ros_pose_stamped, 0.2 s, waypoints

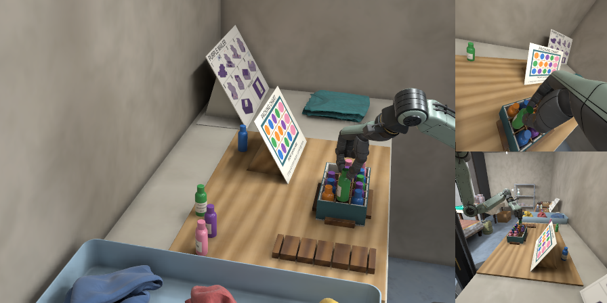R 430 -162 163, 16 -3 -99, 5 -100 4, 4, tips 20 41 149, 21 75 150, 8 54 76, -13 52 67. Base. Camera 1234 937 908, -35 -82 -46, -92 39 0
pose: {position: {x: 0.4299, y: -0.1619, z: 0.1632}, orientation: {x: 0.996, y: 0.029, z: 0.077, w: 0.019}}
gripper: {position: 0.0043}
thumb: {thumb_x: 0.0202, thumb_y: 0.0408, thumb_z: 0.1486}
index: {index_x: 0.0214, index_y: 0.0746, index_z: 0.1497}
middle: {middle_x: 0.0084, middle_y: 0.0539, middle_z: 0.0760}
ring: {ring_x: -0.0133, ring_y: 0.0517, ring_z: 0.0672}
base: {forward: 0.0000, left: 0.0000, turn_left: 0.000}

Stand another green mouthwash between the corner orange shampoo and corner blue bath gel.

pose: {position: {x: 0.4292, y: -0.1619, z: 0.1130}, orientation: {x: 0.996, y: 0.029, z: 0.077, w: 0.020}}
gripper: {position: 0.0000}
thumb: {thumb_x: 0.0216, thumb_y: 0.0519, thumb_z: 0.1456}
index: {index_x: 0.0223, index_y: 0.0632, index_z: 0.1459}
middle: {middle_x: 0.0084, middle_y: 0.0540, middle_z: 0.0759}
ring: {ring_x: -0.0133, ring_y: 0.0508, ring_z: 0.0672}
base: {forward: 0.0001, left: 0.0000, turn_left: 0.000}
